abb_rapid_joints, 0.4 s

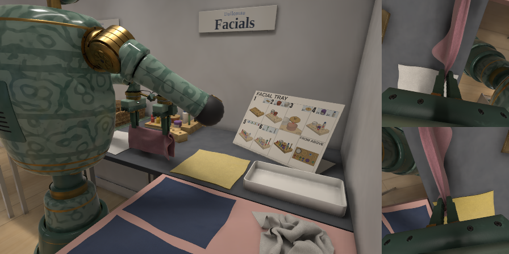R joints 37 52 -50 136 110 -135 28, 307 -225 137, -2 -2 -100, 100 0 -2, 8. L joints 74 4 -92 106 107 -114 50, 309 -54 138, -1 1 -100, -100 1 1, 7. Torso joints 375. Base. Camera -417 -748 448, 83 47 -31, 49 -87 1
T_ROB_R: MoveAbsJ [37.1,51.8,-50.1,135.9,110.3,-134.7,28.1], vmax, fine, tool0;
T_ROB_R: g_MoveTo 7.7;
T_ROB_L: MoveAbsJ [74.1,3.6,-91.6,106.2,107.3,-114.4,49.6], vmax, fine, tool0;
T_ROB_L: g_MoveTo 6.8;
Set_torso [375.0];
Set_base [0.0,0.0,0.0];

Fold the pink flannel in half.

T_ROB_R: MoveAbsJ [39.5,48.9,-50.2,127.8,112.2,-135.0,23.7], vmax, fine, tool0;
T_ROB_R: g_MoveTo 7.3;
T_ROB_L: MoveAbsJ [72.4,4.1,-89.4,99.9,107.5,-113.9,42.3], vmax, fine, tool0;
T_ROB_L: g_MoveTo 7.5;
